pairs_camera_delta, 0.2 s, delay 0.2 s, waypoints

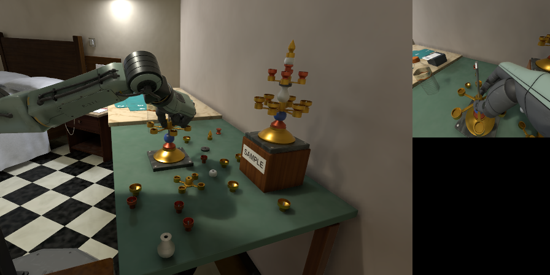R -115 -46 732, -34 55 76, 84 -18 51, 4, tips 20 40 148, 21 73 150, 9 54 75, -13 51 68. Base. Camera 366, 5 -93 -37

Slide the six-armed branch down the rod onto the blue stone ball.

position x=-1 y=+19 z=+7 rotation rx=-0.1 ry=+0.3 rz=-0.2 grip=-4 thumb thumb_x=+2 thumb_y=+14 thumb_z=-4 index index_x=+2 index_y=-14 index_z=-5 middle middle_x=+0 middle_y=+0 middle_z=+0 ring ring_x=+0 ring_y=+0 ring_z=+1 | base forward=+0 left=+0 turn_left=+0.0
